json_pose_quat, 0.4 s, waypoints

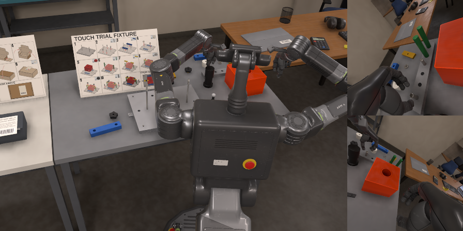R 458 -254 212, 0 0 -100, 100 0 0, 29, tips 16 25 124, 24 69 125, 6 69 125, -10 40 66, -22 39 59. L 706 29 82, 0 0 -100, -90 44 0, 30, tips 15 -24 125, 24 -69 125, 6 -70 126, -10 -40 66, -21 -40 59. Base. Camera -845 213 1084, 74 0 -67, 3 -100 4
{"right": {"position": [0.458, -0.254, 0.212], "rotation": [0.001, 0.707, 0.707, 0.003], "gripper": 0.029, "thumb": [0.016, 0.025, 0.124], "index": [0.024, 0.069, 0.125], "middle": [0.006, 0.069, 0.125], "ring": [-0.010, 0.040, 0.066], "little": [-0.022, 0.039, 0.059]}, "left": {"position": [0.706, 0.029, 0.082], "rotation": [0.001, 0.530, -0.848, 0.002], "gripper": 0.030, "thumb": [0.015, -0.024, 0.125], "index": [0.024, -0.069, 0.125], "middle": [0.006, -0.070, 0.126], "ring": [-0.010, -0.040, 0.066], "little": [-0.021, -0.040, 0.059]}, "base": [0.000, 0.000, 0.000]}

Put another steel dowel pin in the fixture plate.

{"right": {"position": [0.458, -0.253, 0.213], "ring": [-0.010, 0.040, 0.065], "little": [-0.021, 0.039, 0.059]}, "left": {"position": [0.706, 0.030, 0.055], "rotation": [0.000, 0.530, -0.848, -0.005], "gripper": 0.014, "thumb": [0.015, -0.033, 0.125], "index": [0.024, -0.061, 0.125], "middle": [0.006, -0.060, 0.126], "little": [-0.022, -0.040, 0.059]}}
